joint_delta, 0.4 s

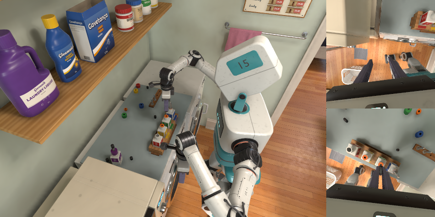R joints 111 38 -91 101 -72 99 -120, 437 -161 220, 0 0 -100, 6 -100 0, 10. L joints 122 67 -92 124 -64 105 -120, 326 278 239, 0 0 -100, 0 -100 0, 60. Torso joints 361. Base. Camera 354 735 1121, 8 -70 -71, -99 -10 -1

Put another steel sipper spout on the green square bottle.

R477510491521478477505490
